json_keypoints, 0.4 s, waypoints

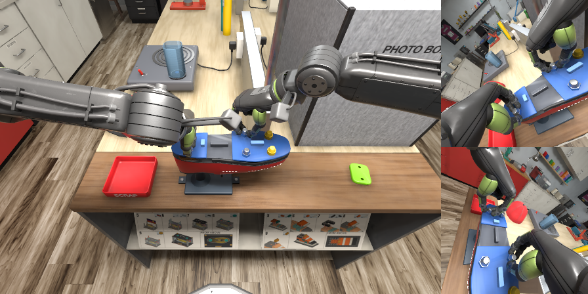R 476 -64 1005, 2 3 -100, 56 83 3, 11, tips 16 34 124, 24 61 125, 6 58 125, -10 41 57, -22 41 52. L 423 73 1006, 3 -1 -100, -100 -5 -3, 11, tips 15 -34 124, 24 -59 125, 6 -60 125, -10 -41 57, -22 -41 51. Base. Head 0 50. Camera 100 -1 1393, 64 0 -77, 0 -100 0
{"right": {"points": [473.9, -67.2, 1125.1, 467.9, -76.6, 1004.6, 484.9, -51.2, 1005.7], "thumb": [15.8, 34.1, 123.7], "index": [24.2, 61.0, 125.0], "middle": [5.8, 58.4, 124.8], "ring": [-10.1, 41.5, 56.7], "little": [-21.6, 41.1, 51.6]}, "left": {"points": [419.4, 73.6, 1125.5, 407.1, 72.2, 1005.1, 438.1, 73.8, 1005.9], "thumb": [14.9, -33.6, 124.0], "index": [23.9, -59.2, 125.0], "middle": [5.6, -60.0, 124.6], "ring": [-10.2, -41.4, 56.9], "little": [-21.7, -41.1, 51.3]}, "base": [0.0, 0.0, 0.000], "head": [-0.001, 0.872]}

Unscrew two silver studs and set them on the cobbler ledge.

{"right": {"points": [478.8, -67.3, 1124.5, 479.0, -73.0, 1004.2, 477.5, -53.0, 1004.9], "thumb": [16.3, 48.8, 118.5], "index": [22.7, 53.4, 122.5], "middle": [5.5, 52.0, 121.6], "ring": [-10.4, 42.8, 55.9], "little": [-21.1, 41.0, 51.6]}, "left": {"points": [421.7, 69.4, 1124.4, 415.9, 65.7, 1004.2, 430.7, 79.1, 1004.7], "thumb": [16.1, -48.4, 119.4], "index": [22.5, -52.4, 122.9], "middle": [5.5, -53.5, 121.8], "ring": [-10.2, -42.4, 56.0], "little": [-21.4, -41.4, 51.0]}}
